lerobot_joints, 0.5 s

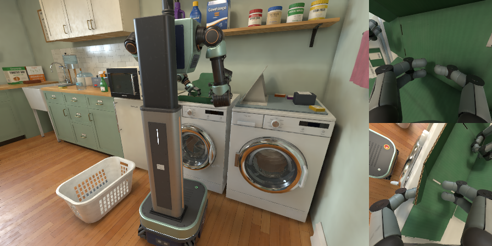R joints -1 9 117 38 -98 -12, 441 -157 891, 22 48 -85, 86 32 41, 40, tips 0 -29 130, 12 28 131, -12 28 131. L joints 35 -12 58 31 -97 -93, 558 -16 873, -13 -64 -76, 17 74 -65, 13, tips 0 15 128, 12 -14 130, -12 -15 131. Torso joints 745. Base. Camera -889 -419 1195, 88 33 -35, 34 -94 -3
{"right_j1.pos": -1.1, "right_j2.pos": 9.2, "right_j3.pos": 117.4, "right_j4.pos": 38.2, "right_j5.pos": -97.8, "right_j6.pos": -12.1, "right_grip.pos": 31, "right_thumb_x.pos": 0.0, "right_thumb_y.pos": -28.9, "right_thumb_z.pos": 129.5, "right_index_x.pos": 11.5, "right_index_y.pos": 28.1, "right_index_z.pos": 130.6, "right_middle_x.pos": -11.5, "right_middle_y.pos": 27.7, "right_middle_z.pos": 130.9, "left_j1.pos": 35.3, "left_j2.pos": -11.7, "left_j3.pos": 58.5, "left_j4.pos": 31.3, "left_j5.pos": -97.0, "left_j6.pos": -92.5, "left_grip.pos": 10, "left_thumb_x.pos": 0.0, "left_thumb_y.pos": 15.4, "left_thumb_z.pos": 128.3, "left_index_x.pos": 11.5, "left_index_y.pos": -14.4, "left_index_z.pos": 130.4, "left_middle_x.pos": -11.5, "left_middle_y.pos": -15.1, "left_middle_z.pos": 130.9, "t1.pos": 745.4, "forward.pos": 0.0, "left.pos": 0.0, "turn_left.pos": 0.0}

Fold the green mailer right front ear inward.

{"right_j1.pos": 3.7, "right_j2.pos": 7.9, "right_j3.pos": 109.8, "right_j4.pos": 48.1, "right_j5.pos": -92.7, "right_j6.pos": -48.3, "right_grip.pos": 31, "right_thumb_x.pos": 0.0, "right_thumb_y.pos": -28.6, "right_thumb_z.pos": 129.5, "right_index_x.pos": 11.5, "right_index_y.pos": 28.2, "right_index_z.pos": 130.3, "right_middle_x.pos": -11.5, "right_middle_y.pos": 27.8, "right_middle_z.pos": 130.5, "left_j1.pos": 35.7, "left_j2.pos": -10.8, "left_j3.pos": 55.1, "left_j4.pos": 33.2, "left_j5.pos": -95.5, "left_j6.pos": -94.0, "left_grip.pos": 20, "left_thumb_x.pos": 0.0, "left_thumb_y.pos": 27.5, "left_thumb_z.pos": 133.5, "left_index_x.pos": 11.5, "left_index_y.pos": -14.6, "left_index_z.pos": 130.4, "left_middle_x.pos": -11.5, "left_middle_y.pos": -15.4, "left_middle_z.pos": 130.7, "t1.pos": 744.4, "forward.pos": 0.1, "left.pos": -0.1, "turn_left.pos": 0.0}
